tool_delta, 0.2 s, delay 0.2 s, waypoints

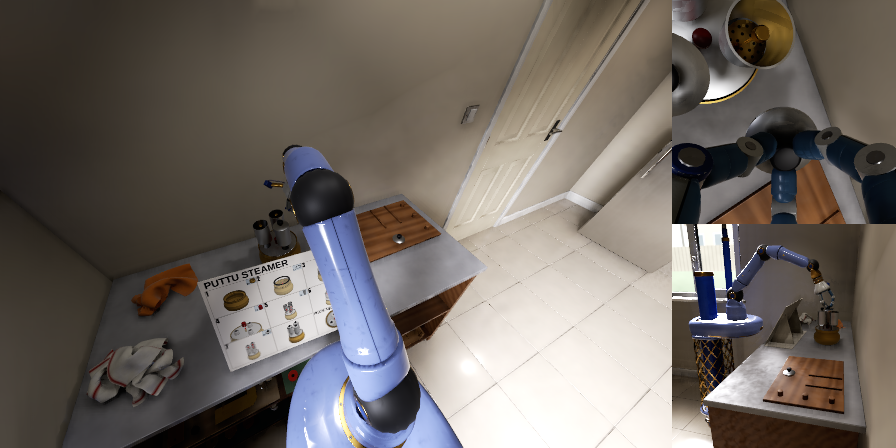R -150 519 669, -16 92 37, 49 -25 83, 15, tips 0 -14 146, 14 7 145, -14 8 146. Base. Camera 785, 0 68 73, 100 0 0

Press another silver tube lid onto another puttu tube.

R568465507517486490486t500515492i481491489m520488487 B500500500
